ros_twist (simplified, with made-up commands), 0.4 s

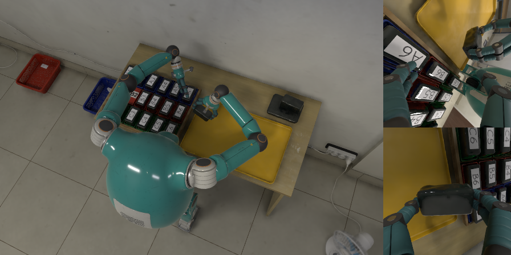R 441 -57 126, -13 39 -91, 15 92 37, 92, tips 0 -57 146, 12 52 147, -12 52 147. L 505 77 142, -50 -47 -73, -54 -49 68, 117, tips 0 68 145, 12 -66 147, -12 -66 147. Base. Camera -327 -438 1753, 36 22 -90, 40 -91 -6

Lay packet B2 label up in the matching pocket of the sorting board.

right_twist: {linear: {x: -0.018, y: 0.055, z: 0.092}, angular: {x: 1.14, y: 0.50, z: -0.52}}
right_gripper: {position: 0.078}
right_thumb: {thumb_x: 0.000, thumb_y: 0.000, thumb_z: 0.000}
right_index: {index_x: 0.000, index_y: 0.000, index_z: 0.000}
right_middle: {middle_x: 0.000, middle_y: 0.000, middle_z: 0.000}
left_twist: {linear: {x: -0.067, y: -0.005, z: 0.057}, angular: {x: -0.38, y: 0.94, z: 0.91}}
left_gripper: {position: 0.117}
left_thumb: {thumb_x: 0.000, thumb_y: 0.000, thumb_z: 0.000}
left_index: {index_x: 0.000, index_y: 0.000, index_z: 0.000}
left_middle: {middle_x: 0.000, middle_y: 0.000, middle_z: 0.000}
cmd_vel: {linear: {x: 0.000, y: 0.000}, angular: {z: 0.000}}
